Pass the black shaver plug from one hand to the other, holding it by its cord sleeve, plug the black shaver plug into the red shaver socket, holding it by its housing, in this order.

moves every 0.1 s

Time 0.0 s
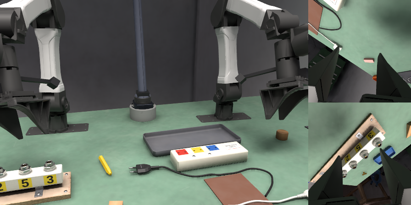C519 R430566397519590461593471477075 L582569425498592461576527559075

R500500500500500500460
R504499501500495500460
R511497503500488501460
R519496504500478503500
R529496504500466505500
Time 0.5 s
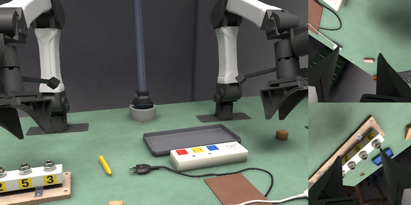C519 R432566397520590462595472483075 L582569425498592461576527559075

R538495503499455506500
R544495502497447507460
R548498504496441508500
R551501506495438508500
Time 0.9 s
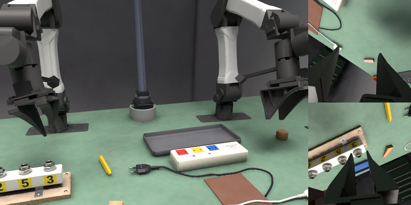C519 R444565398529591470595478524026 L582569425498592461576527559075

R553504507494436507500
R555507506493435507500
R557509506493435506500
R558511505492435505500
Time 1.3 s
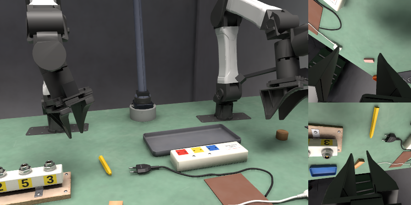C519 R459567399535592483570486570026 L582569425498592461576527559075

R562513502490436503500
R566514498488437501500
R568518497488440500500
R569522497488443499500
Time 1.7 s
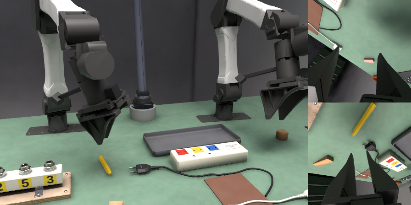C519 R475572401538592496526494596026 L582569425498592461576527559075

R568526498490448498500
R566530499492454498500
R557529500494463498500
R544525501495473498500
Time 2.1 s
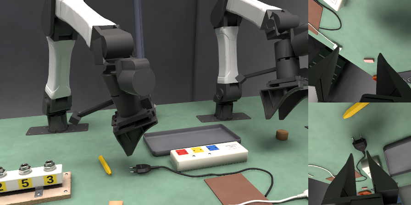C519 R491580402537593506487499599026 L582569425498592461576527559075

R531518501497482498500
hold
R513504497498493497500
hold
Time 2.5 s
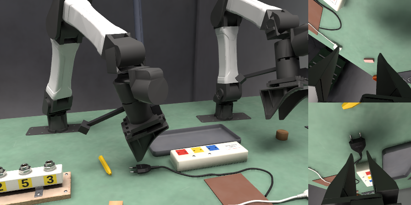C519 R495583403536593509477500597026 L582569425498592461576527559075

hold
R510504497498499498500
R511510499498503499500
R518515501497505499500
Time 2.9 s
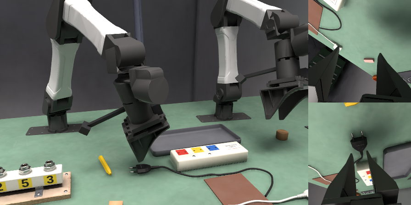C519 R496583403537592508476501597026 L582569425498592461576527559075

R527520504496505498500
R528525507496505498500
R525528508
R517528507498503499500
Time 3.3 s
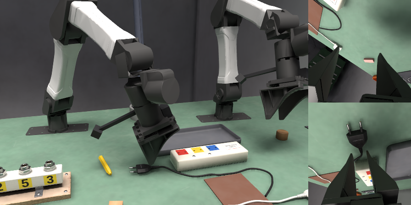C519 R503587405540592504478505597026 L582569425498592461576527559075

R510526504499503500500
R504524503
R500522502500502501500
R499519502501502502500
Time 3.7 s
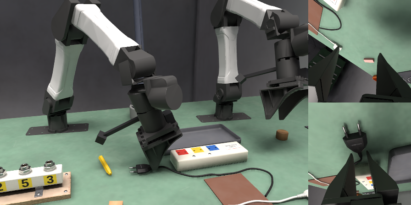C519 R504591406541591503479506598026 L582569425498592461576527559075

R499516502501501502500
hold
R499511502
R499510502501501502474
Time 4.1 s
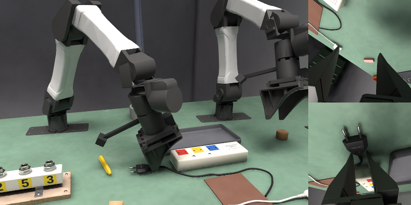C519 R505592406541591503480506598026 L582569425498592461576527559075

hold
hold
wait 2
R500498502502502499500 L496499501500504501500
R503480502503505495500 L490498501501510503500
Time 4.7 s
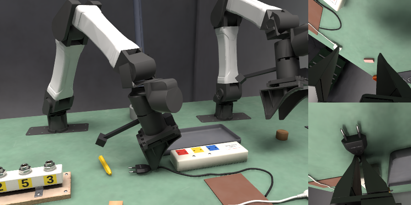C519 R505592406541591503480506598007 L582569425498592461576527559075

R507464503506508490500 L482497503502519505500
R510449504509512484500 L474496504503528508500
R516438505513515476500 L466495504502536511500
R522432503516518469500 L461493503501541513500
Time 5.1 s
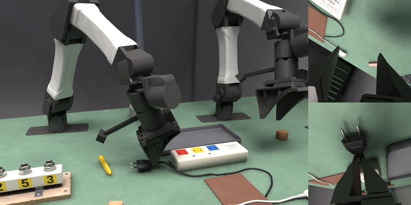C519 R505587406546589505486501599007 L578569425490592463583528548075

R529432503519518463500 L458491504499545514500
R535435505523516459500 L457490505497546516500
R538439509527513458500 L456489505495547517500
R536440514530508458500 L456488505493547518500
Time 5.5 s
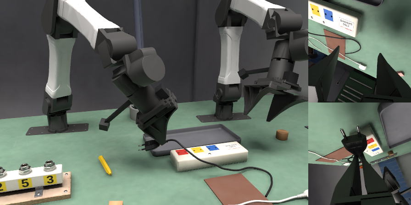C519 R511572406570571507501489599007 L569567426468590470591538516075

R536444516534503460500 L455488504491546520500
R535448517536497462500 L454488504489545521500
R534448515535491465500 L454488504487544523500
R532446511531486468500 L454487504485542524500
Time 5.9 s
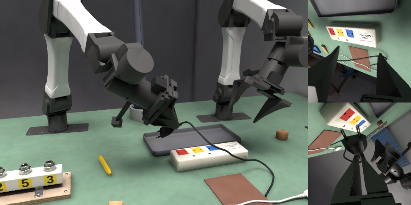C519 R519560408588543518498463593007 L559565426446582481584551480075

R527457508526484475500 L453487504483541525500
R521469503520486483500 L452486504481539527500
R516474500 L451485502479536529500
L451485499478534530500
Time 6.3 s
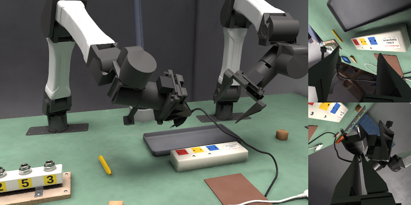C519 R525554410591522534482446582007 L548563428427568494561560449075

R506484498503495494500 L454486495478529530500
R503490498 L459486490478525529500
L467488487481519525500
R502497497 L475490487485513520500
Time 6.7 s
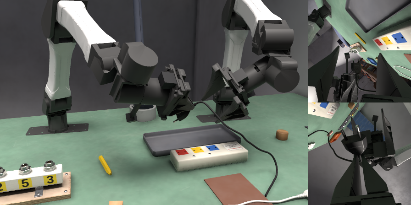C519 R526550411591518538477445580007 L537562428414550504532562428075

L483492489
L489494492493505510500
hold
hold
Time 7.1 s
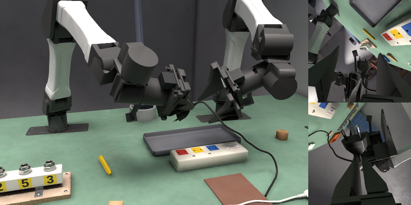C519 R526550411591517538477445580007 L534561426409542506522558421075

L494496495
L490497488500499503500
L483496478501496504500
L473496466502496506500
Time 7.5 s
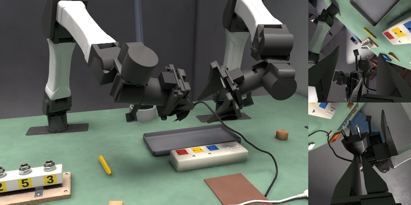C519 R526550411591517538477445580007 L533560425409541506521558421075

L465494457502496508500
L461492454502497509500
L460490457503498510500
L463488464503499509500
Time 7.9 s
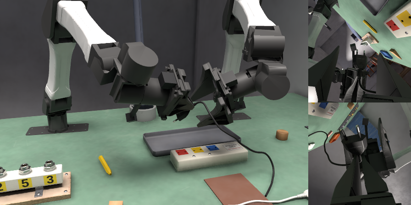C519 R526550411591517538477445580007 L525559416407537505519560422075

L468487471503500508481
L474489478
L480490483501501506500
hold
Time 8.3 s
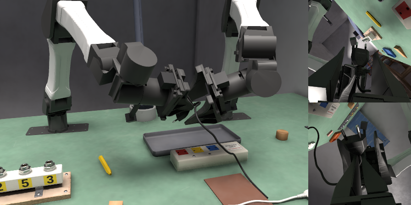C519 R525550410591517538477445580007 L518557410406533506517563424056

hold
hold
hold
hold
L497502493498501499500
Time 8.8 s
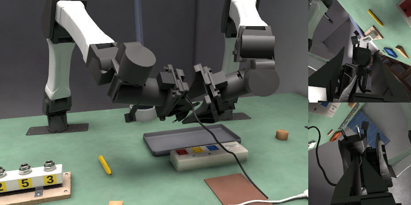C519 R525550410591517538477445580007 L517556410405532507516564425056

L499507493497502496500
L500508492497503495500
L500508492497503495500
hold
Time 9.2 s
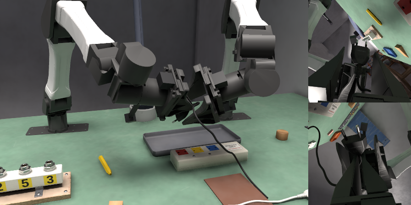C519 R525550410591517538477445580007 L517557408406533507517563424056

hold
hold
hold
L498504496498501499460
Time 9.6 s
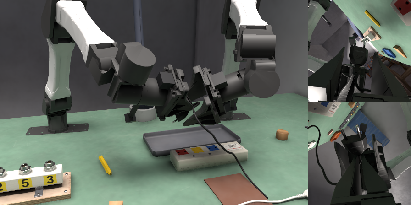C519 R525550410591517538477445581007 L518557408407535508517563424056

L498504496498501499460
L498503496498501499460
L498504495498501498466
hold
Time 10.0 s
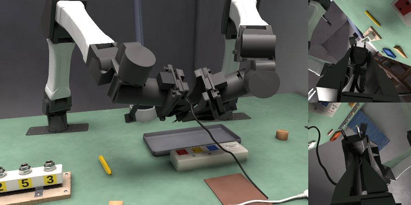C519 R525550410591517537477445581007 L518557408407535508517563424034

hold
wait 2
R503498499501498499510
R503498499501498499508
R504499498 L498503496498501499500
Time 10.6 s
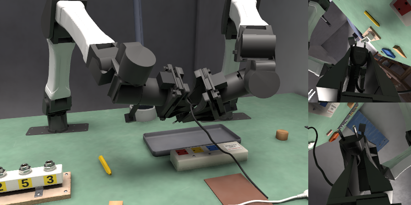C519 R525550410591517538476445580015 L518558408407536508518563424034

hold
R500499497500501500500
R492498495500505503500
R483497490499510505500
R473496484497515508500
R461496479495521512500 L498504497501500497500
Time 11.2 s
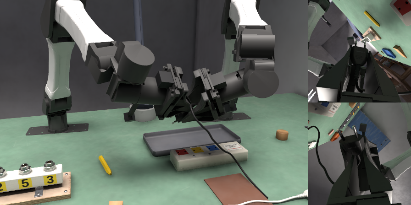C519 R524549409592519535480446582015 L517558408407536508517562424034

R448499474493528518500 L502506499507498492500
R439504472490531523500 L504509501513495485500
R433511479487532529500 L505512503518492478500
R429521485485530535500 L505514505522489471500
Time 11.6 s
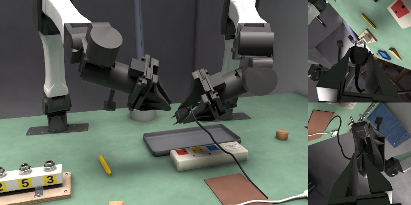C519 R510546402594534509509452587015 L518558408410543507525565428034

R423529488484528540500 L505516506524486466500
R421531489482525543500 L505512506523482462500
R423526488481521545500 L506504504519478461500
R427522489481516544500 L507500503515474460500
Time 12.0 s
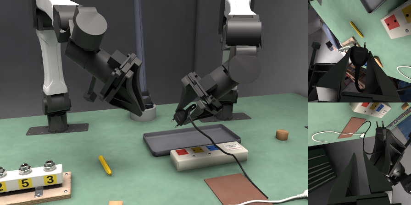C519 R495550399579559483539472588015 L518561410424564507550565443034

R432519490482512542500 L507499502512471461500
R442513491485509537500 L508502500509468461500
R456505492487505528500 L509506498505466462500
R471498493 L509507496501463464500
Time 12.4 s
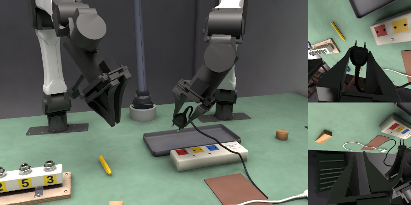C519 R481557397556577471551495586015 L518564411447585501579550463034

L509505494497461466500
L508503493492460468500
L508502492488458471500
L507502493485458473500
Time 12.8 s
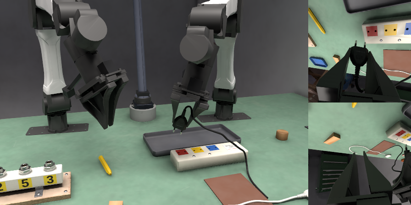C519 R478558396550580468552501585015 L519566411473596488596525487034

L506503493482458477500
L505504492479461481500
L503506492478464485500
L502508492479470488500
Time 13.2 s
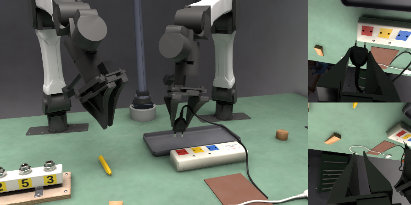C519 R477558396550581468552501585015 L519569412497596472599507513034

L502510493481475492500
L502510495484481494500
L504508498488487496500
L504504499
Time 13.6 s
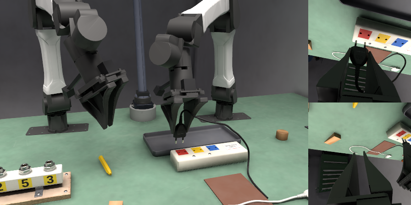C519 R477558396550581468552501585015 L520574413509593463596501527034

hold
L501495497
hold
hold
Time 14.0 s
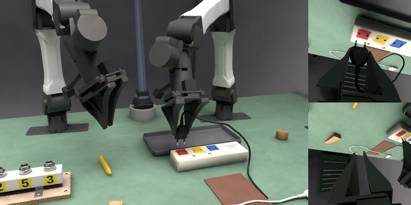C519 R477558396550581468552501585015 L520574413511591461595502530034

L500498498496501499500
L502502500497504498500
L502506500497505497500
L503508500497506497500
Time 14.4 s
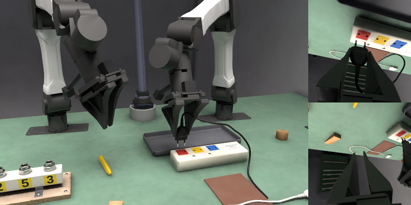C519 R477558396550581468552501585015 L521576413511591461596500529034

L502508499497506498500
L502508498497505498500
L502511498498504498500
L502515498500503497500
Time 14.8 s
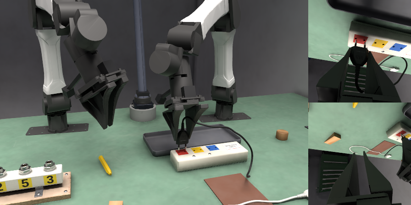C519 R477558396550581468552501585015 L521579413512591461597499525034

L502516499
L502516499501502497500
hold
hold
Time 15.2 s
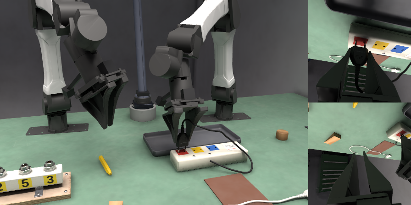C519 R478558396550581468552501585015 L521580413512591460597498524034

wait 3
L502512501503501499500
L502515502506501500500
L503523507509501500500
L503531512512501499500
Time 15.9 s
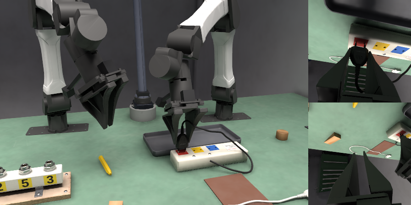C519 R478558396550580468552501585015 L521581413511591461597498525034

L506539517516501498500
L509546523519501496500
L513552530523501494500
L516554537525501493500
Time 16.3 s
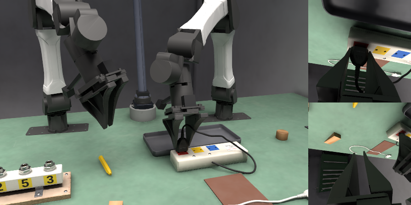C519 R478558396550580468552501585015 L521583413511593464597498525034

L518556541526501492500
L519556543526502491500
L520553544
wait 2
L512534528516501495500
L505516513508500498500
L501503505502500500500
L498493498499500501500
L498488498498500501500
L498486498498500501500
L498486498
hold
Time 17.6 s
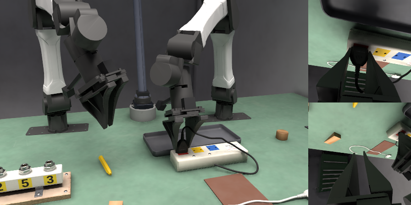C519 R478558396550580468552501585015 L521584413511593465597498526034

hold
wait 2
L500494497498499501500
L501501498499499500522
L501502498
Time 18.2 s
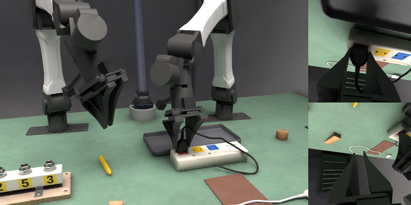C519 R478558396550580468552501585015 L521584413511593466597498526042

hold
L501502499
L501501500
L503497508500498498500
L505491517500497497500
L503477524
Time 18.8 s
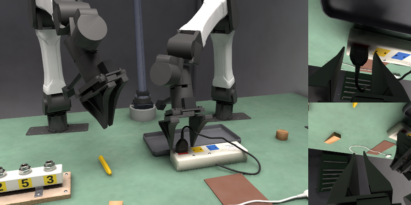C519 R478558396550580468552501585015 L521584413511593465596498526056

L500462531499496497500
L497448537
L495440538498498499500
L493441531496498501500
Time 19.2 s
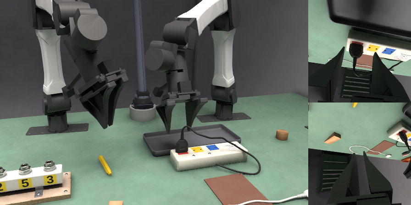C519 R478558396550580468552502585015 L519574422513593465596497526056

L492449522495499502500
L496463515
hold
L501487505
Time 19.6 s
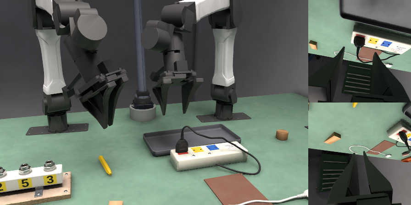C519 R478558396550580468552502585015 L517565426511592463596499526056

hold
L501491501498499500500
hold
hold
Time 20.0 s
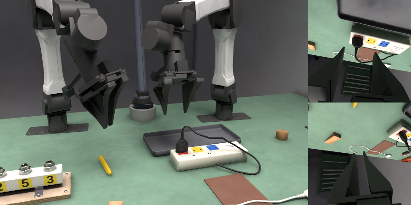C519 R478558396550580468552502585015 L518565427512592464596498527056

L499491499
hold
hold
hold
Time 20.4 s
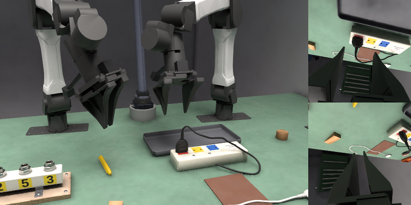C519 R478558396550580468552502585015 L518565427512592464596498527056

hold
hold
hold
hold
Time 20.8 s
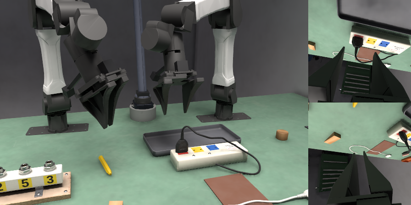C519 R478558396550580468552502585015 L518565427512592464596498527056

done
